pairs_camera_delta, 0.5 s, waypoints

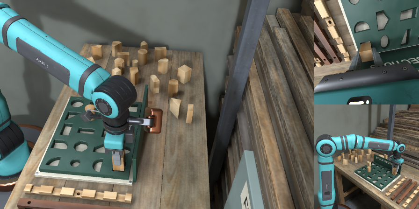R -110 147 902, -4 74 67, 8 -67 74, 31. Camera 791, 4 -75 -67

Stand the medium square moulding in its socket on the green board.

position x=-1 y=+10 z=+9 rotation rx=-0.3 ry=-0.1 rz=+0.0 grip=-31
